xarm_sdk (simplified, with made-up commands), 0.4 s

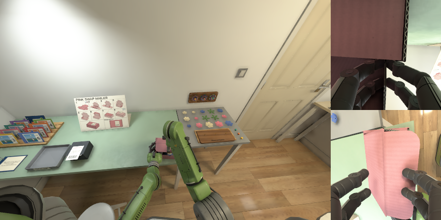R 509 -7 186, 34 1 -94, -94 -2 -34, 54, tips 19 -35 147, 18 35 146, -18 35 146, -18 -35 146. L 539 98 98, 97 5 -24, -6 100 -4, 0, tips 19 5 146, 18 -8 147, -18 -8 146, -18 5 146. Base. Camera 116 6 802, 75 5 -66, 6 -100 0
right.set_servo_cartesian([509.3, -7.1, 185.6, -159.8, 0.0, -88.7])
right.set_gripper_position(364)
right.move_thumb(18.7, -35.1, 146.8)
right.move_index(18.4, 34.8, 146.5)
right.move_middle(-18.4, 34.5, 146.2)
right.move_ring(-18.4, -34.7, 146.4)
left.set_servo_cartesian([539.5, 98.4, 98.4, -169.8, 75.9, -166.6])
left.set_gripper_position(0)
left.move_thumb(18.5, 5.4, 146.3)
left.move_index(18.4, -7.5, 146.6)
left.move_middle(-18.4, -7.7, 146.1)
left.move_ring(-18.4, 5.4, 146.5)
base.move(0.0, 0.0, 0.0)

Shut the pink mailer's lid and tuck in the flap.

right.set_servo_cartesian([509.2, -7.3, 185.7, -159.8, 0.0, -88.7])
right.set_gripper_position(368)
right.move_index(18.4, 35.1, 146.5)
right.move_middle(-18.4, 34.7, 146.1)
right.move_ring(-18.4, -34.7, 147.1)
left.set_servo_cartesian([539.8, 99.5, 95.4, -171.8, 76.4, -168.5])
left.move_thumb(18.5, 6.4, 146.4)
left.move_index(18.4, -8.6, 146.6)
left.move_middle(-18.4, -8.8, 146.1)
left.move_ring(-18.4, 6.6, 146.5)
base.move(0.1, 0.0, 0.0)
